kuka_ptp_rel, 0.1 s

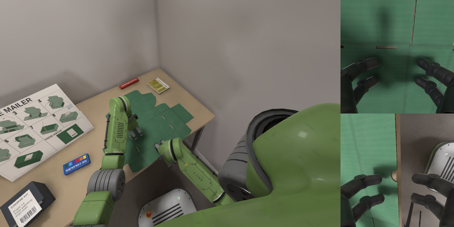R joints -23 -54 49 108 145 102 -21, 338 -102 0, 33 8 -94, -92 -20 -34, 44, tips 18 -30 131, 18 30 131, -18 30 130, -18 -30 131. L joints -22 10 38 57 136 129 -12, 534 4 14, 3 -6 -100, 98 22 1, 60, tips 19 40 142, 18 -36 141, -18 -40 142, -18 40 142. Torso joints 680. Base. Camera 94 -31 718, 54 -24 -81, -41 -91 0

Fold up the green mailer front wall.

R: PTP_REL {A1 0.55, A2 1.32, A3 -0.11, A4 -1.34, A5 0.28, A6 -0.22, A7 -0.43}
R: GRIP(45.1)
L: PTP_REL {A1 -0.01, A2 0.30, A3 -0.19, A4 -0.21, A5 0.09, A6 -0.15, A7 0.10}
L: GRIP(102.4)
L: SET_middle({middle_x 0.0, middle_y -0.7, middle_z 1.0})
